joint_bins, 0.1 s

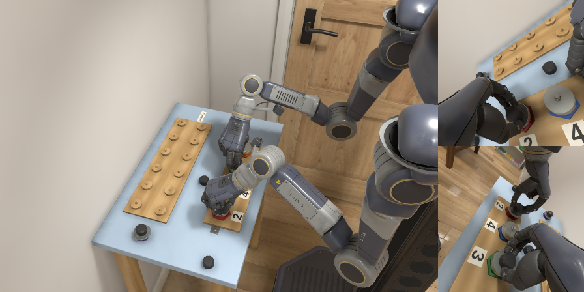R joints 5 20 -13 88 40 -94 -66, 443 -62 58, 0 0 -100, 14 99 0, 23, tips 14 27 124, 24 65 125, 6 66 125, -9 40 59, -21 40 54. L joints 5 3 -30 106 -19 -79 34, 443 105 53, -1 0 -100, -98 -18 1, 23, tips 17 -28 124, 24 -66 126, 7 -67 125, -9 -41 59, -21 -40 54. Torso joints 646. Base. Camera 257 710 935, 21 -67 -72, -95 -30 0

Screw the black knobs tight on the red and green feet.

123 115 129 143 109 145 164 22 128 128 128 128 128 128 128 128 128 128 128 128 128 128 128 137 126 137 129 163 135 74 22 128 128 128 128 128 128 128 128 128 127 127 128 127 128 127 128 128 128 128
